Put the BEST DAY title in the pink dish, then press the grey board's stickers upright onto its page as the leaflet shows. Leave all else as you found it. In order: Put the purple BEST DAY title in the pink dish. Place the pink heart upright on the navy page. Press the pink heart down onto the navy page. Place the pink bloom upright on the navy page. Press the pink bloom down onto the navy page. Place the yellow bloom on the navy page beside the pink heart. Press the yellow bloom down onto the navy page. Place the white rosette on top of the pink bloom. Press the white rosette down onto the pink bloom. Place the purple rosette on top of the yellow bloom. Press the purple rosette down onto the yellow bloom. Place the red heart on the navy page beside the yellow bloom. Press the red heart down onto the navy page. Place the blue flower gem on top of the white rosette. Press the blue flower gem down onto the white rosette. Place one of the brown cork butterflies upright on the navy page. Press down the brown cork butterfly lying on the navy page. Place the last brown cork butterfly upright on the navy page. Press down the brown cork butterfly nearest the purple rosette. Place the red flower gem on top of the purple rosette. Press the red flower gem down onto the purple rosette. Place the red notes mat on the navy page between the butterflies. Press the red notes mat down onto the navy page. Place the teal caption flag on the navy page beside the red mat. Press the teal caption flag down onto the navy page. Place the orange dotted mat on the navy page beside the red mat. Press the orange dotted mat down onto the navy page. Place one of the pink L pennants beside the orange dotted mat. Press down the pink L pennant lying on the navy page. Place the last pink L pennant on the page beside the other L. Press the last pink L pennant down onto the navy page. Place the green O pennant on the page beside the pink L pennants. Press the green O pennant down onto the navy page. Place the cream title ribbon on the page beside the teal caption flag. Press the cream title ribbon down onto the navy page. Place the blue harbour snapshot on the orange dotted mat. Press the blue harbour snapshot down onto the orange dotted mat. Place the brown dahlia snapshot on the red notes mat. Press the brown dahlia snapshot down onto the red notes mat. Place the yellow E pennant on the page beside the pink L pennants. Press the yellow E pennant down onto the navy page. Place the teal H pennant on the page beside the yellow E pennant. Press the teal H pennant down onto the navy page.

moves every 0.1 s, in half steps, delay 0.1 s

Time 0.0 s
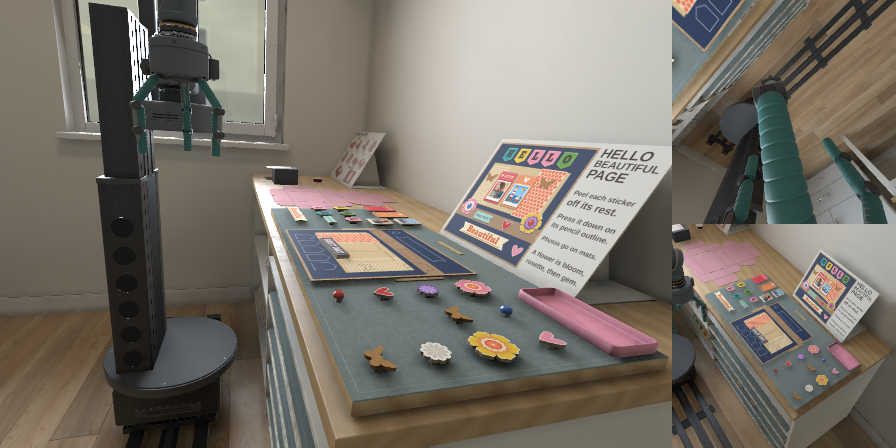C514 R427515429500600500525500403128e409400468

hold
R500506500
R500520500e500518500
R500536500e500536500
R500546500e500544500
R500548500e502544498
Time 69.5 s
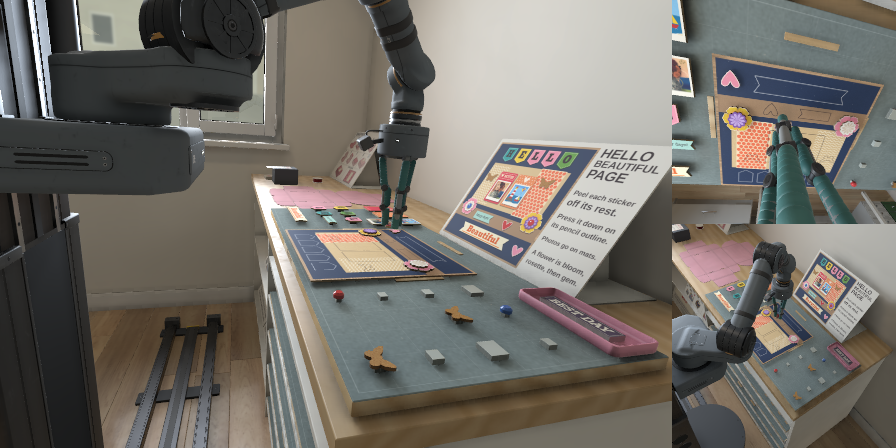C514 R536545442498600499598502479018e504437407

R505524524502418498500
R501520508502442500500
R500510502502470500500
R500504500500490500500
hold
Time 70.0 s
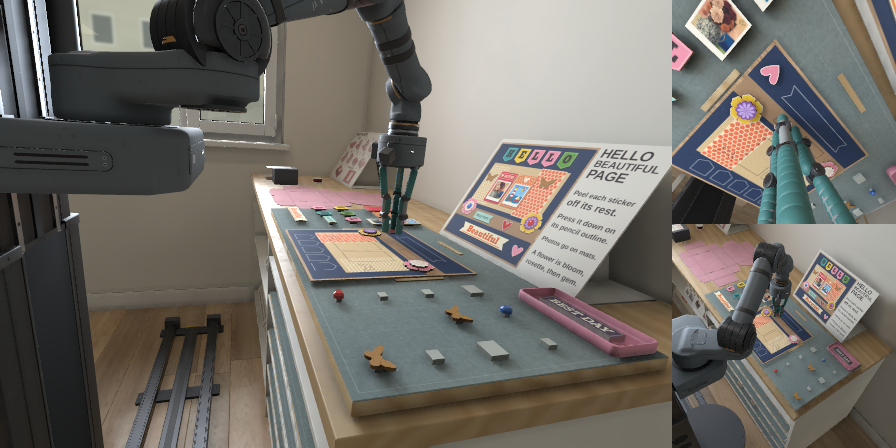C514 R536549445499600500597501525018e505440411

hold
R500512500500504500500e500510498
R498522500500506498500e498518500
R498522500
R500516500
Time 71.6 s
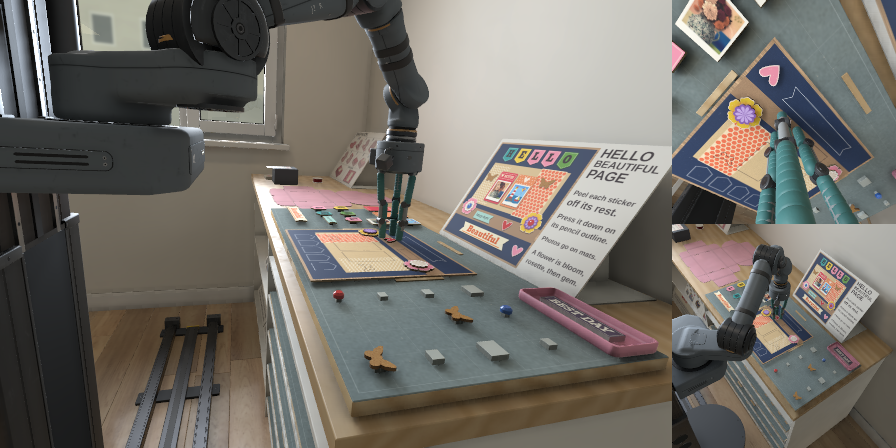C514 R536552446500600499597500523028e505442411

R490500515
R490502513
R493506509
R499512504
R500512500
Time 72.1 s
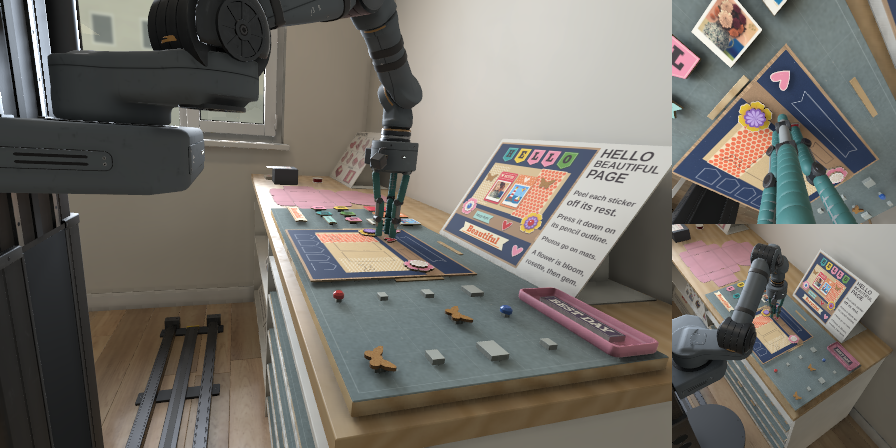C514 R534553449500600499597500523020e504443414

R500510500
hold
hold
R500488500
R500474500500500502500
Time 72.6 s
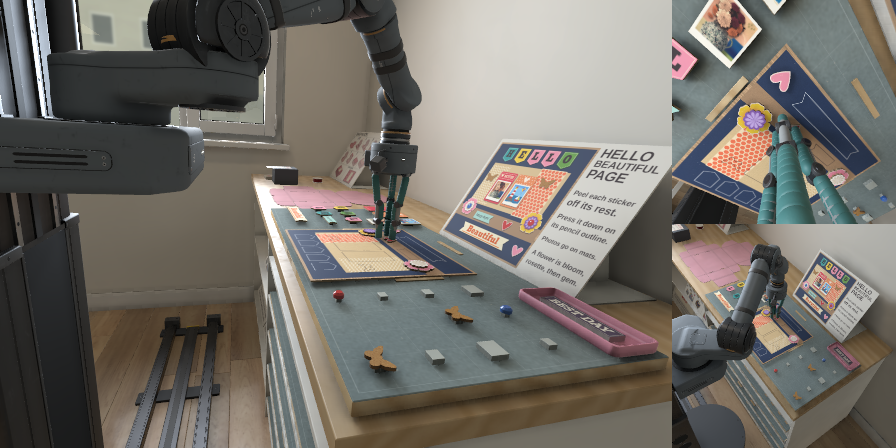C514 R534553449500600499597500523020e504443414

R500476500
hold
hold
hold
R503482494500522500516
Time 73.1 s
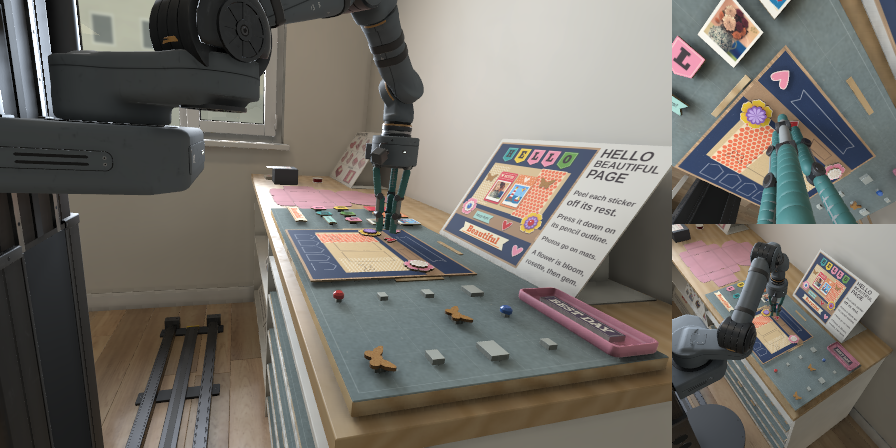C514 R534550449500600499597501523020e504441413

R508466481500548500500
R521470445500572500500
R533486411500592500500
R541496392500600500500
R542498388500602500500e516494421
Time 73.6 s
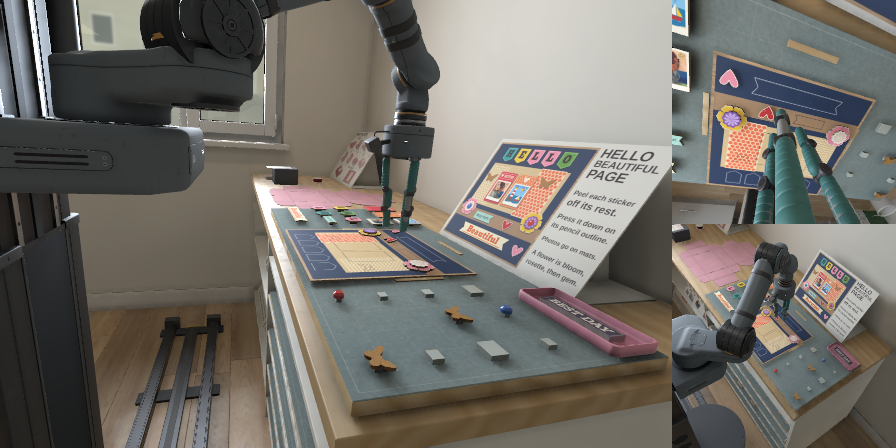C514 R540544431499600500589500454036e506436400

R542500386500602500500
R540500386500602500500
R542500386500602500500
R544498388500602498500
R542500386498600498500
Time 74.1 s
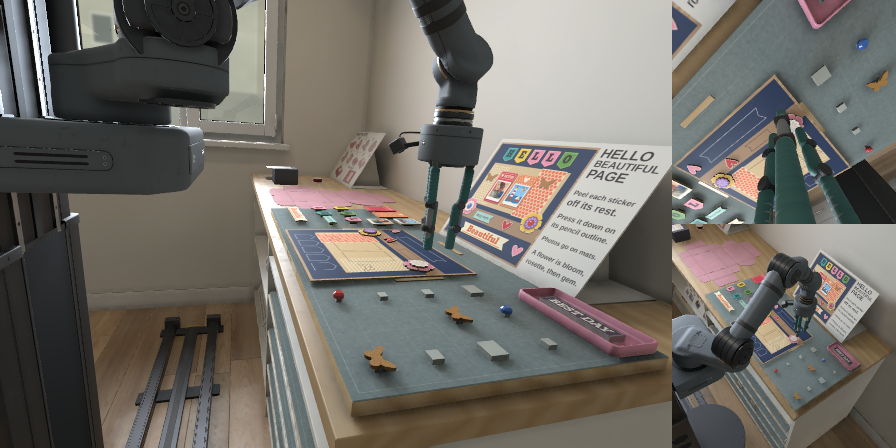C514 R551544400500600501511501401036e510434379

R542500386498600500500
R542500386500602500500e517514429
R543500390500602498500e516514434
R534506405498602498500e516516448
R526514430498598500500
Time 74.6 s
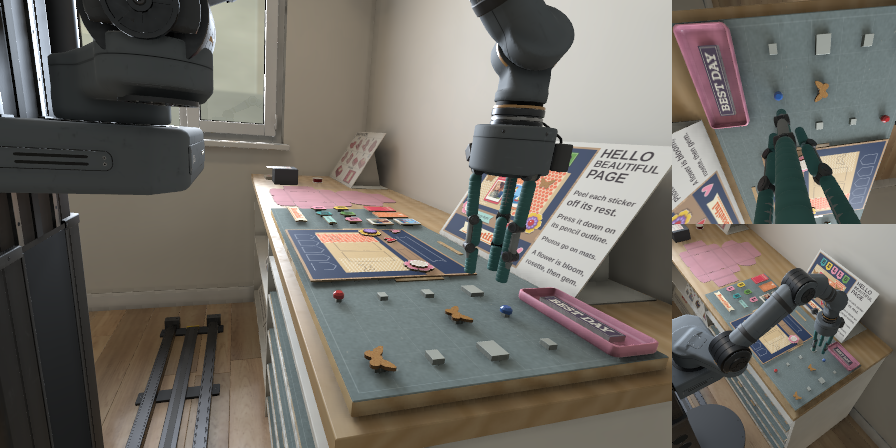C514 R561544372500600501431501428036e513436363

R517520462498580498500
R506522485498556498500
R502514498500530498500
hold
hold
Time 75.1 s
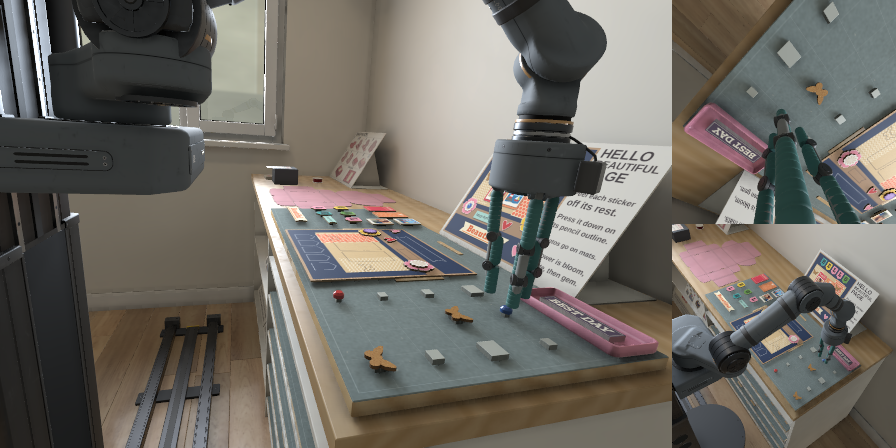C514 R564548364500600500403500476036e517440358

hold
R500512500498498500492
R500522500
R500522500
R500516500
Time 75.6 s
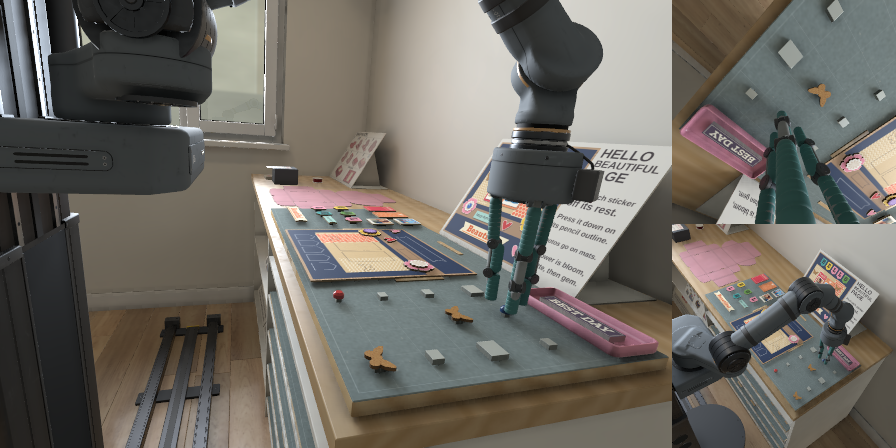C514 R564552364500600499403500475028e518442358

R500510500
R500506500
hold
hold
hold
R500500500500500502483
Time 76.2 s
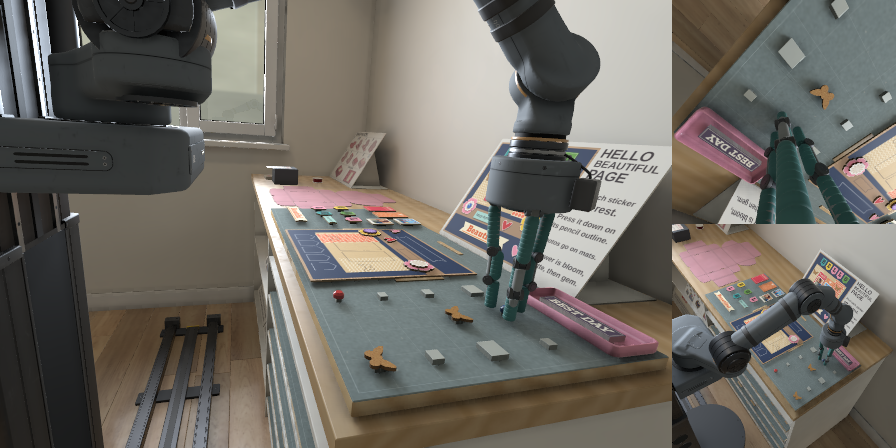C514 R564553364500600500403500475028e518443359

hold
hold
hold
hold
hold
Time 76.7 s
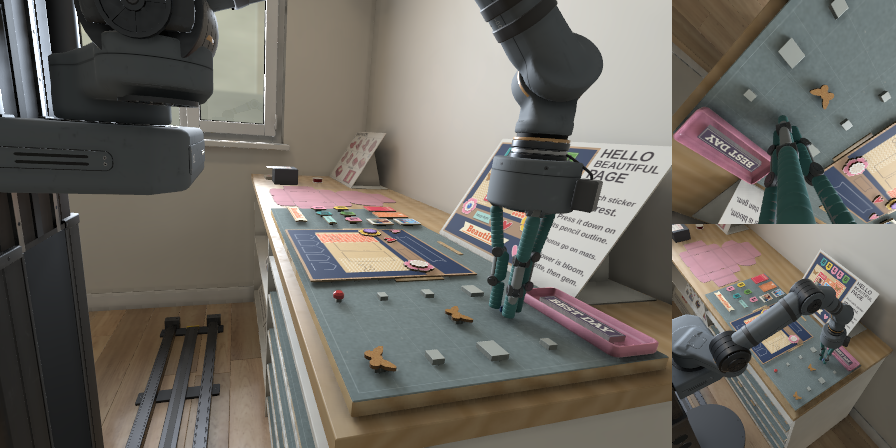C514 R564553364499600500403499475015e519444359

hold
R500500500500500500495
hold
hold
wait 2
R502488500
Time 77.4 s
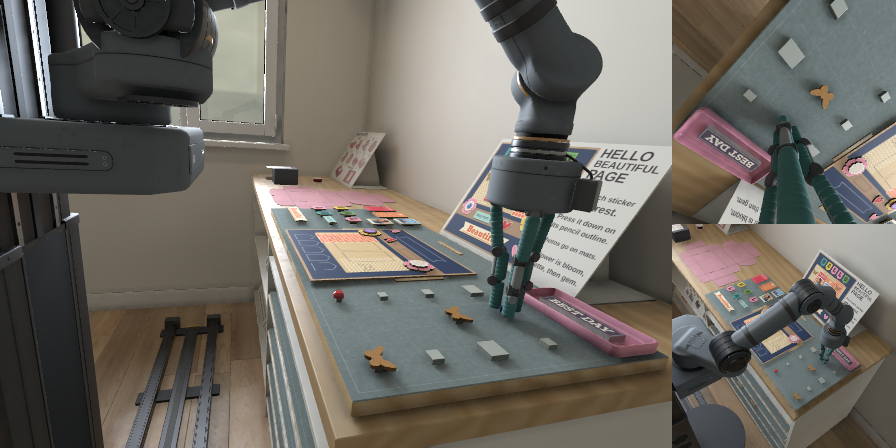C514 R564553364499600500403499475014e518443359

R500476500500496500500
R498470502500478500500
R495468507500456500500
R492470517500428500500
R485476528500408502500
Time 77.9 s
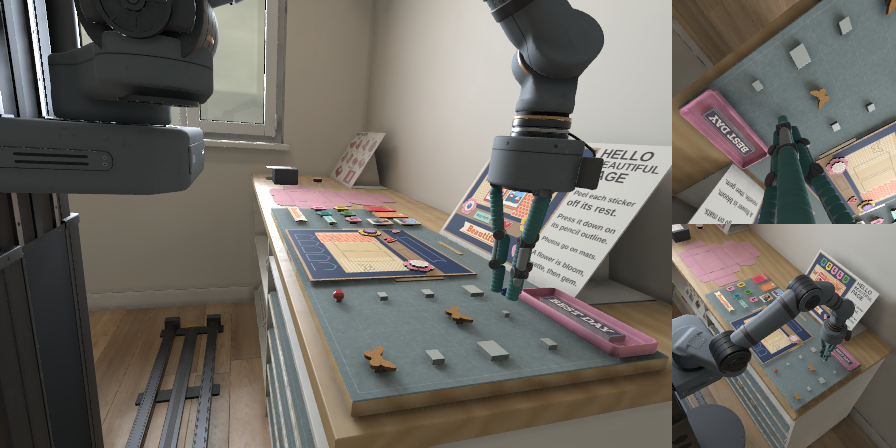C514 R563546366500600500417500444014e515438359

R477484545500398502500e480488521
R469494558500396502500
R464498563500398502500
R464500565502398502500
R464500567502398502500
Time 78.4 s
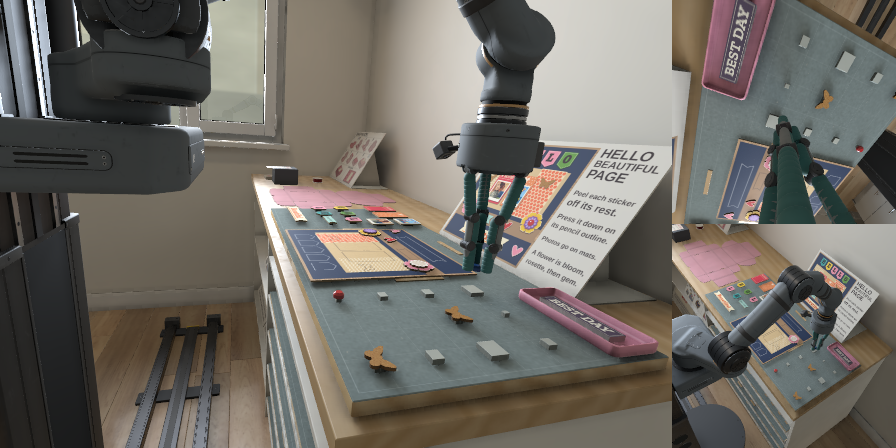C514 R556544380500600499490499401014e512435366

R462500565500398502500
R464502565500396502500
R466502563500398502500
R469500556500398502500
R472500548500398502500e485500528
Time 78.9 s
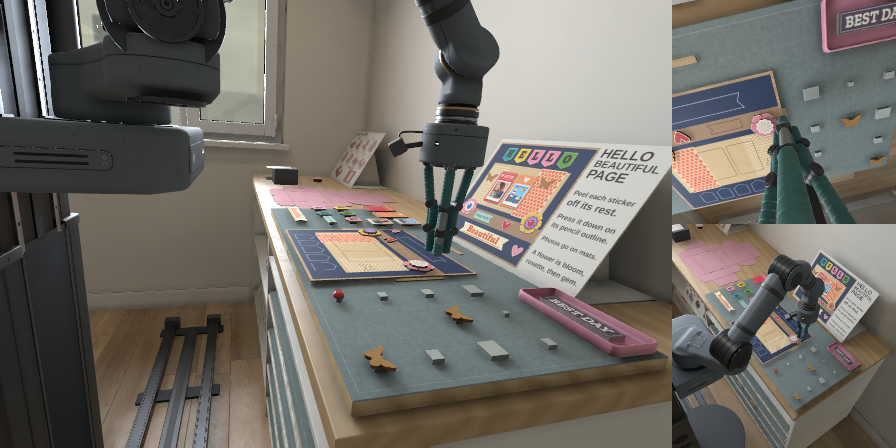C514 R546544399500600499583500444014e507432379

R480506535500398502500
R489512522500402502500
R494514513502420502500
R499512504502442502500
R500506500500468500500
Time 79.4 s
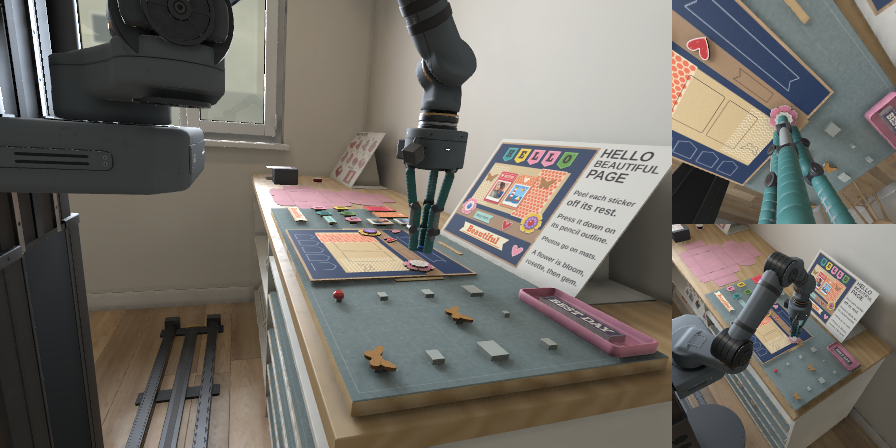C514 R543546405499600499599501517014e506433383

R500502500
hold
hold
R500512500
R500524500
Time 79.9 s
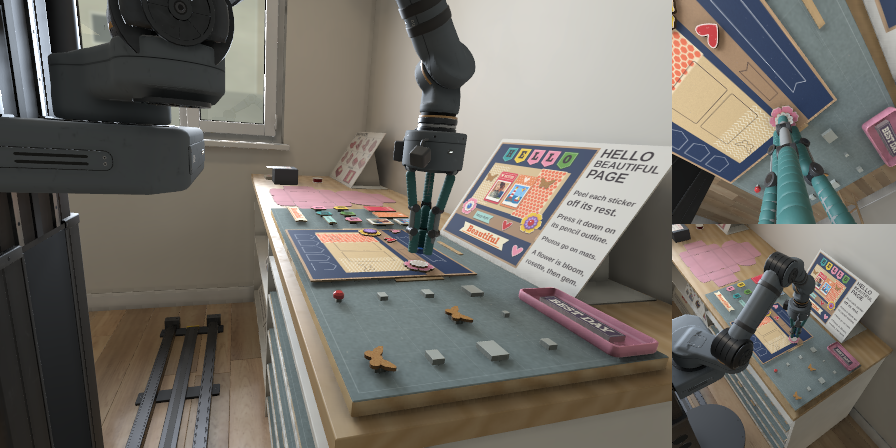C514 R542548405499600499597501526014e507434383

R500524502
R500516500502500498500
R500508500
R500504498500500500510
R500504498500500500509
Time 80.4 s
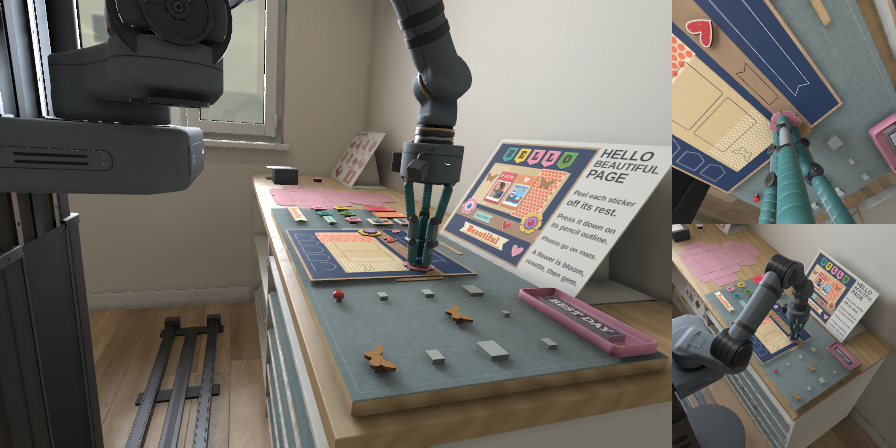C514 R542552405500600499597500526015e508436384

R500502500500500500500
hold
hold
hold
R500486500
R500476500
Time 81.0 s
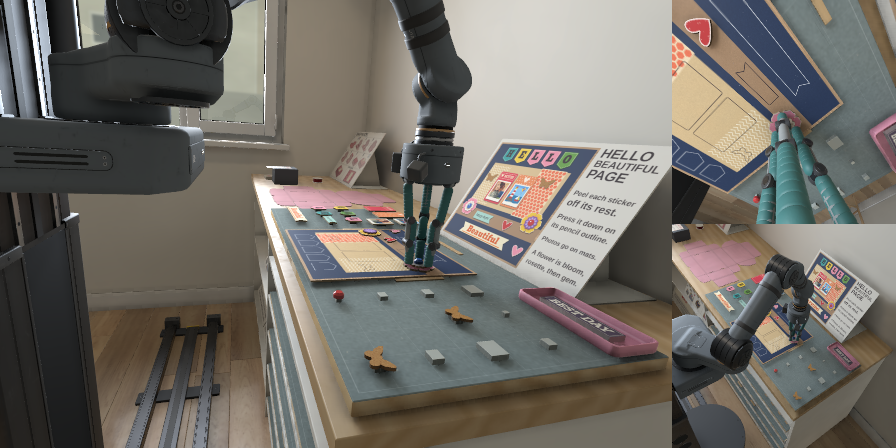C514 R542552405500600499597500526024e507435384

R495482505
R489494511500500500492
R488500514
R488500514
R493504509
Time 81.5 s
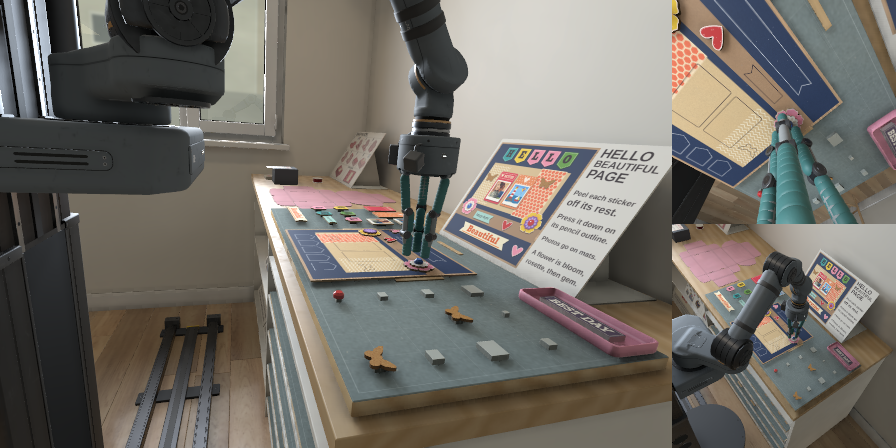C514 R541549407500600499597500526019e505433384

R498510502
R500514500
R500512500
hold
hold
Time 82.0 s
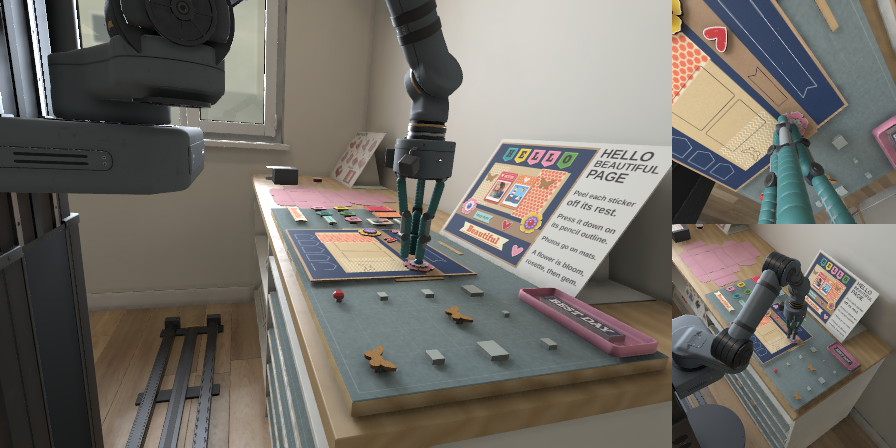C514 R540550408501600499597500526015e506434386

hold
R500492500
R500478498500504502500
R501470494500522502500
R500472486500544500527
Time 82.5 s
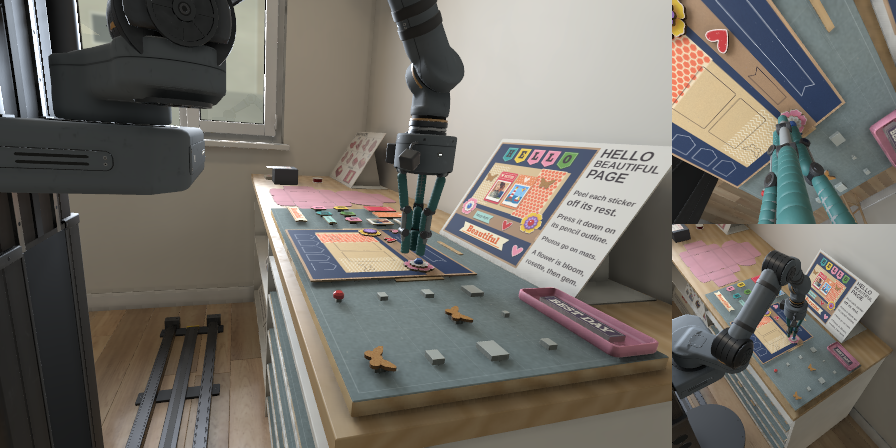C514 R540546407500600499598500519016e505432384

R502484466500572500500e490494469
R503492445500592500500
R505498431500602500500
R507500427500604500500
R507500427500602500500
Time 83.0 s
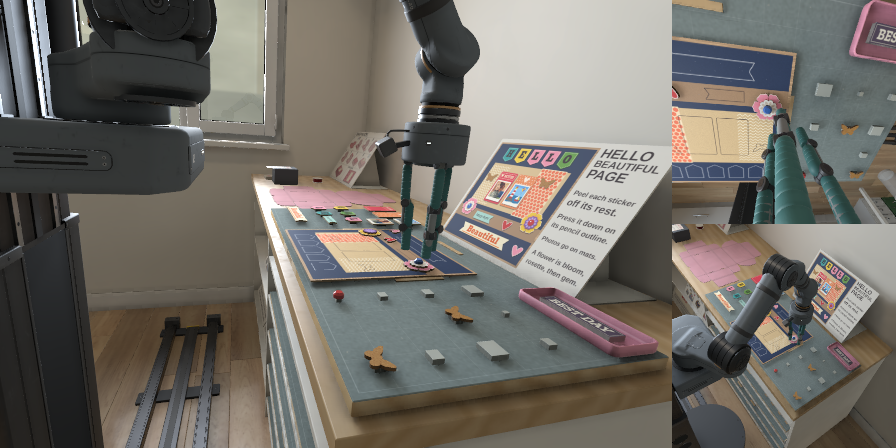C514 R540544394499600499585500447042e503430376

R507498425500602500500
R506500423500604500500
R507500425500604498500
R507500427500602498500e494502452
R505500431500602500500e494504454
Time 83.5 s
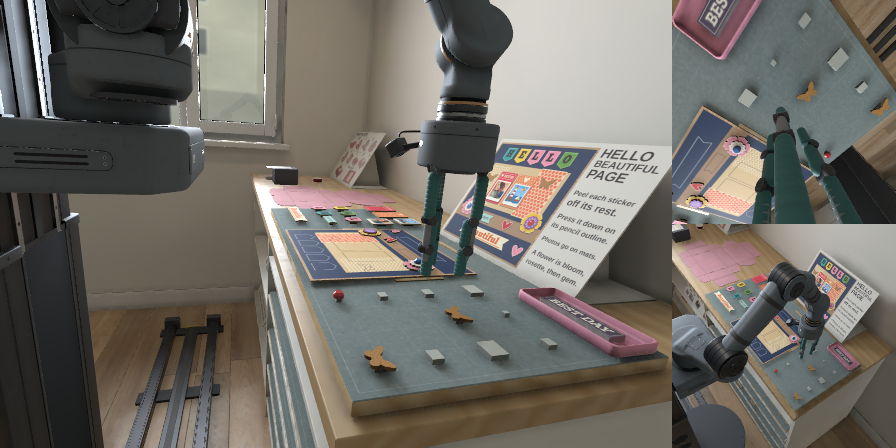C514 R542544374500600500503500400043e502429363

R504502439500602500500e497504462
R506506449498602500500e498506470
R504512467498602500500
R502518482500600498500
R501518492500582498500
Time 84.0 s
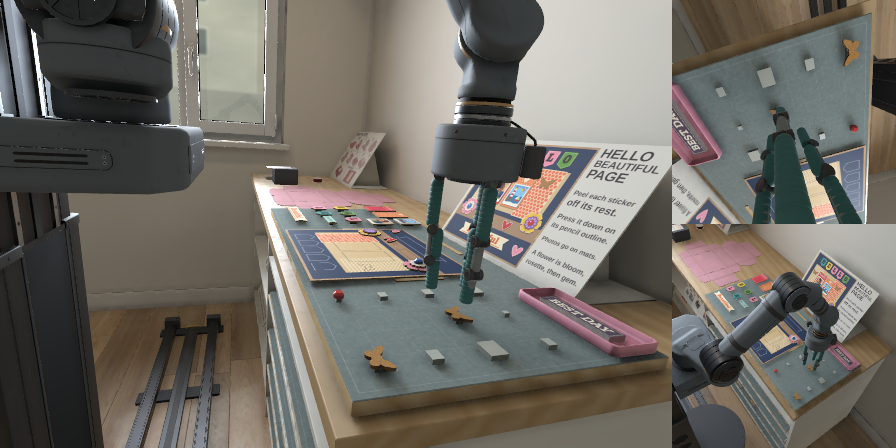C514 R543546360500600500419500442043e502431353

R500514498498558500500
R500506500498530500500
R500502500
hold
R500500500500500500500
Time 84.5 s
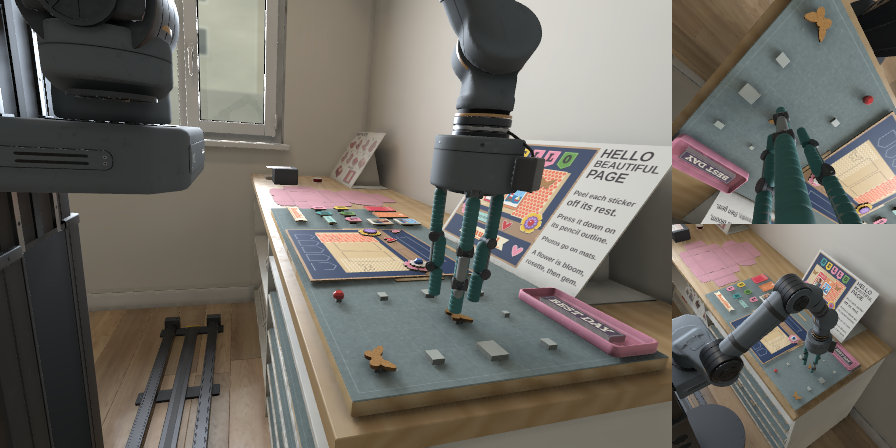C514 R543548359500600500403500475043e503432353

R500502500500500500492
R500512500
R500522498
R502522498502498500500
R502516498
